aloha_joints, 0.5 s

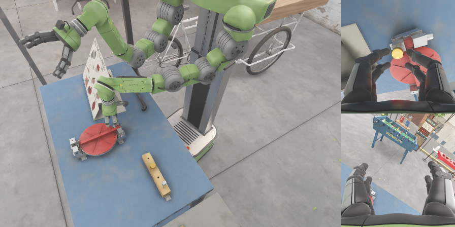R joints -7 45 30 82 138 108 -151, 754 -156 1318, 93 -3 -36, 15 -88 46, 126, tips 18 -74 147, 18 74 147, -18 74 147, -18 -74 147. L joints -27 38 34 31 43 -123 -54, 615 -78 899, 6 -4 -100, 57 82 0, 34, tips 18 25 147, 18 -25 147, -18 -25 147, -18 25 147. Torso joints 678. Base. Camera 858 557 1768, -45 -41 -79, -71 70 4
[-0.473, 0.671, 0.596, 0.540, 0.758, -2.154, -0.950, 0.27, 0.018, 0.025, 0.147, 0.018, -0.025, 0.147, -0.018, -0.025, 0.147, -0.018, 0.025, 0.147, -0.113, 0.791, 0.532, 1.439, 2.401, 1.890, -2.634, 1.00, 0.018, -0.074, 0.147, 0.018, 0.074, 0.147, -0.018, 0.074, 0.147, -0.018, -0.074, 0.147, 0.678, 0.000, 0.000, 0.000]

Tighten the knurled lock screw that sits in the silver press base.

[-0.476, 0.641, 0.701, 0.423, 0.681, -2.142, 0.206, 0.27, 0.018, 0.025, 0.146, 0.018, -0.025, 0.147, -0.018, -0.025, 0.147, -0.018, 0.025, 0.147, -0.114, 0.796, 0.504, 1.465, 2.400, 1.892, -2.635, 1.00, 0.018, -0.074, 0.147, 0.018, 0.074, 0.147, -0.018, 0.074, 0.147, -0.018, -0.074, 0.147, 0.681, 0.000, 0.000, 0.000]
